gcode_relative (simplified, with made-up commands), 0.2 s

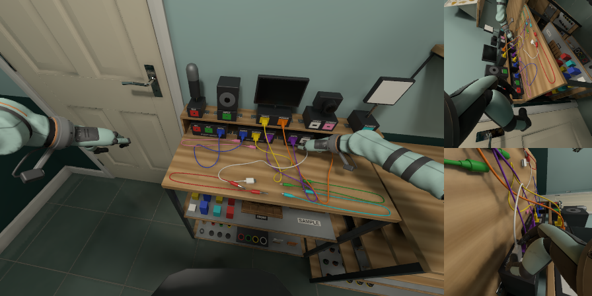R 590 -343 854, 60 -10 -79, 16 99 0, 8, tips 15 24 91, 15 51 93, 6 37 53. L 437 291 1027, 40 17 -90, -37 93 0, 15, tips 14 -20 90, 14 -59 92, 5 -37 62. Base. Head 0 41. Camera 142 0 1365, 66 0 -75, 0 -100 0

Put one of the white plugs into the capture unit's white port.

T1 G91 G1 X4.0 Y0.2 Z1.5 A0.0 B-0.5 C2.0 S0.0
T1 M100 (thumb) -0.5 -2.2 1.5
T1 M100 (index) -0.1 2.4 1.7
T2 G91 G1 X0.0 Y0.0 Z0.0 A0.0 B0.0 C0.0 S15.4
